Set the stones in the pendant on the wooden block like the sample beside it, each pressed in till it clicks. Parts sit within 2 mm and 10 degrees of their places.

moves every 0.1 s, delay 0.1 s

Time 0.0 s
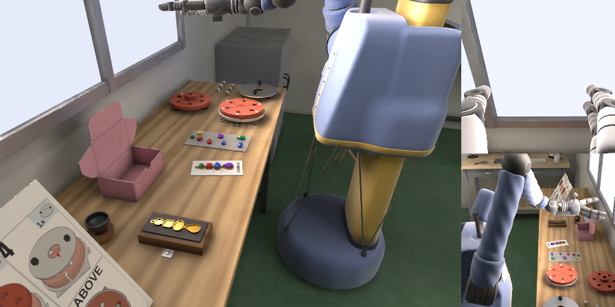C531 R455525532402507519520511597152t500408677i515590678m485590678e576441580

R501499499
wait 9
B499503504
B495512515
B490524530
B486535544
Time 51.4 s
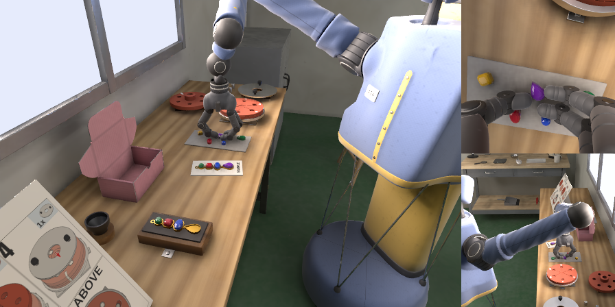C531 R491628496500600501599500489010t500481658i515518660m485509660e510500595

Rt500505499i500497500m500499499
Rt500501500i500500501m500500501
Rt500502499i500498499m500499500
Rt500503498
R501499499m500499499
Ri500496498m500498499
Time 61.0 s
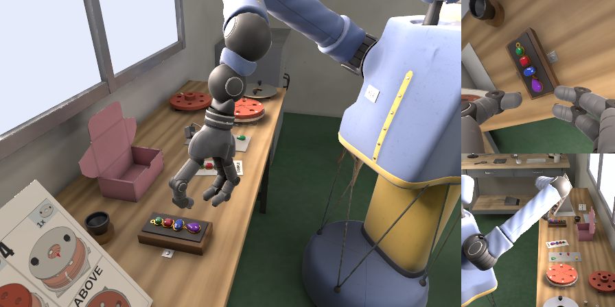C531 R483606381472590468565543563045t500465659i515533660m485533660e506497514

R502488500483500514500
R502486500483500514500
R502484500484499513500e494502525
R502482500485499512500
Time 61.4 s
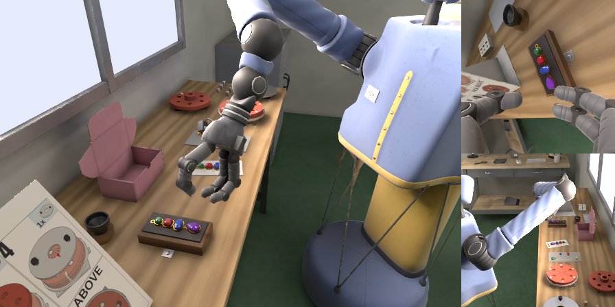C531 R482600381455572448553569549045t500465659i515533660m485533660e504496526

R502480500488500510500
R501479500491500507500
R501479499
R501481500
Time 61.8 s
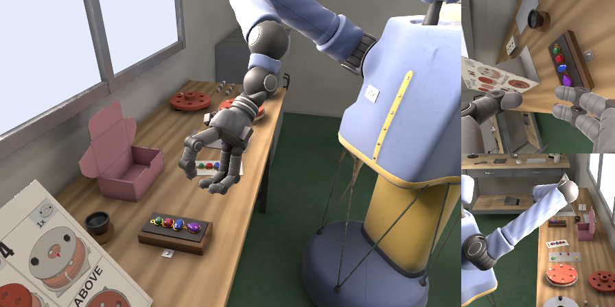C531 R482591381448560439546580539045t500465659i515533660m485533660e503495532

R501488499
hold
hold
R501499500
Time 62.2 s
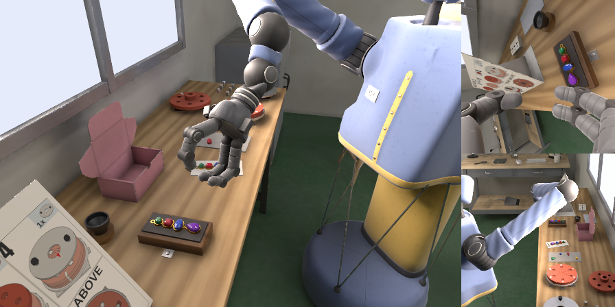C531 R482588381448560439546580540045t500465659i515533660m485533660e504494533

R502499500500500501500
hold
hold
hold
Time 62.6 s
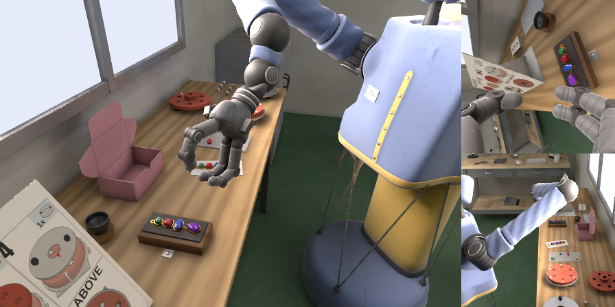C531 R482588381448559439545580539045t500465659i515533660m485533660e504494532

hold
hold
hold
hold
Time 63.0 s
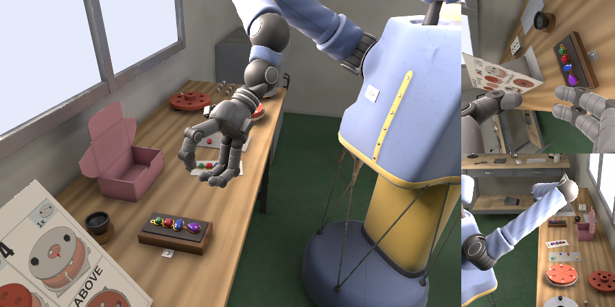C531 R482588381448559439545580539045t500465659i515533660m485533660e504494532

hold
hold
hold
hold
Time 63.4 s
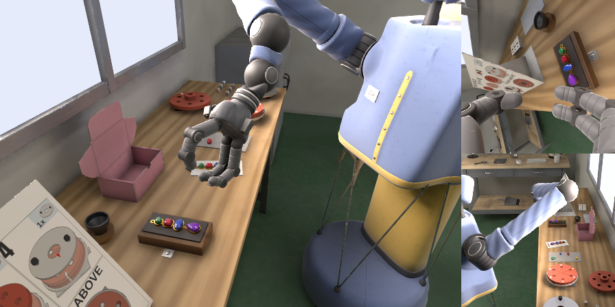C531 R482588381448559439545580539045t500465659i515533660m485533660e504494532

done
